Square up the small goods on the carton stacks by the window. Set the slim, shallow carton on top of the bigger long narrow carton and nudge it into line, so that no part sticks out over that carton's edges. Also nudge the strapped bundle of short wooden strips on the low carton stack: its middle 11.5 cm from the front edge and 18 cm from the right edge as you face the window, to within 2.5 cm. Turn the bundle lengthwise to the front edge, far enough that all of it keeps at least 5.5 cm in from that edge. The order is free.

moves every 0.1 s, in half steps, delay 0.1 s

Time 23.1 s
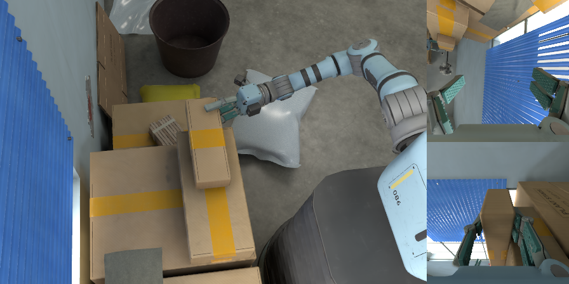C562 R515745399410499457500600499049e620717432 L515698237436538566430506429120e596716210

hold
hold
R500500500497500501500
hold
hold
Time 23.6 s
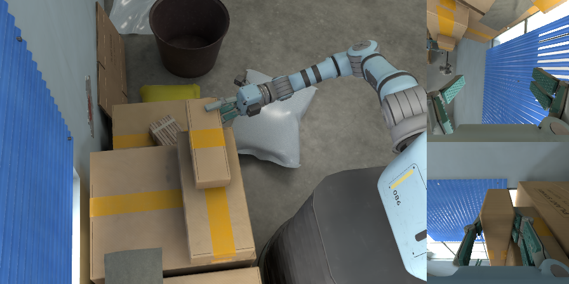C562 R515745399410498457499600498049e620718432 L515698237436538566430506429120e596716210

hold
R500502500503500499523
hold
hold
hold
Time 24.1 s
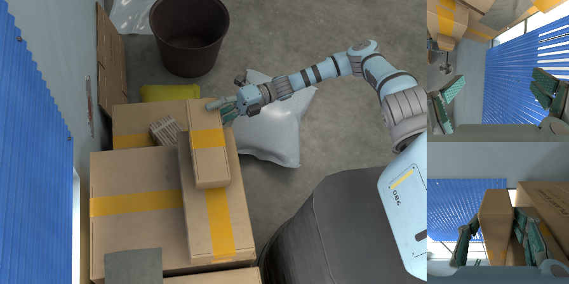C562 R515745399410499457499600499070e620718432 L515698237436538566430506429120e596716210

R499498502
R495500513503498499500
R487500527503492499500
R477498545502486501500
R470498559499482502500 L500500500
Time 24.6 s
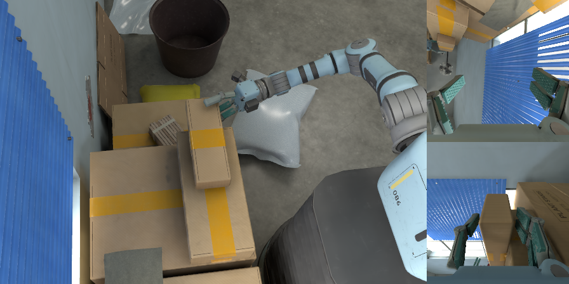C562 R514745403412500453500600500072e618717432 L515698237436538566430506429120e596716210

R467498566500480500500
R467500566501482498500
R472502558501484498500
R478502543501488498460
R487498523504494495460
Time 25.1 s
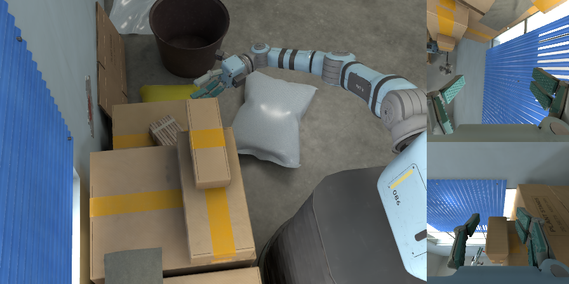C562 R506745419421500438500600500072e602723427 L515698237436538566430506429120e596716210

R493494508508498490460
R497488501513500484460
R499486502517502479470
R502488501517502479500
R503490499513500484500
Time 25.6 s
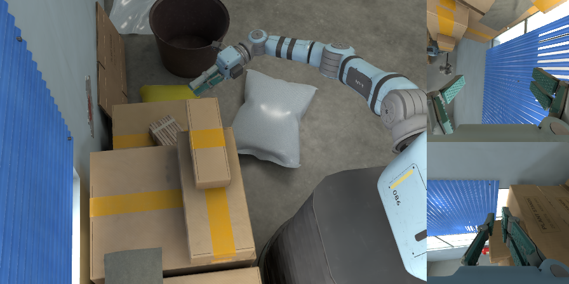C562 R505743421423517438513599510014e600718429 L515698237436538566430506429120e596716210

R502494494508500490500
R503498488
R503500476
R505500467
R508498460
